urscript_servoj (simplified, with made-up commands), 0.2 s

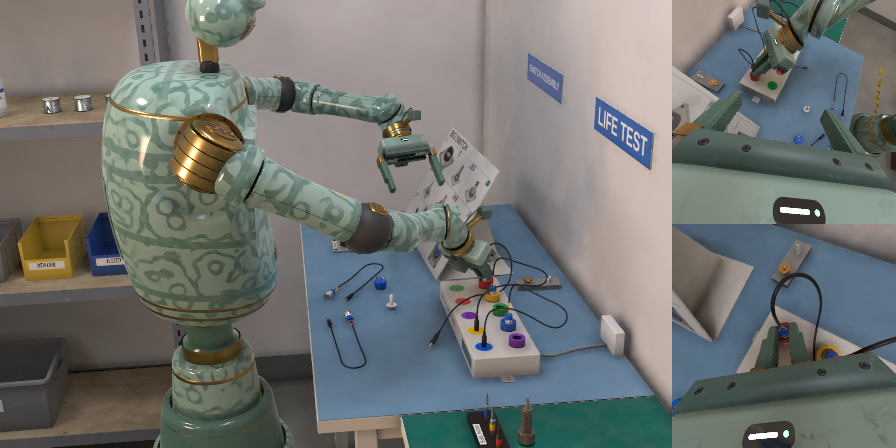R joints 64 -1 -84 53 55 -44 37, 604 88 81, 51 41 -76, 63 -77 0, 15. L joints 63 68 -68 101 136 -61 -44, 478 237 250, 20 -75 -63, -97 -26 0, 110. Torso joints 380. Base. Camera 182 -1699 898, 5 93 -35, 100 -7 -4
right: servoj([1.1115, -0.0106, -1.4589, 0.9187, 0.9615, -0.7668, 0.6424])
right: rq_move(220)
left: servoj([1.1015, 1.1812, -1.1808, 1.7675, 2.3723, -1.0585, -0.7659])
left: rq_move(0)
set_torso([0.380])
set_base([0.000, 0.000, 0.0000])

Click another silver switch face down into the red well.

right: servoj([1.1016, -0.0351, -1.4664, 0.8600, 0.9864, -0.7490, 0.5995])
right: rq_move(255)
left: servoj([1.1030, 1.1776, -1.1805, 1.7603, 2.3758, -1.0634, -0.7667])
set_base([0.000, 0.000, 0.0003])
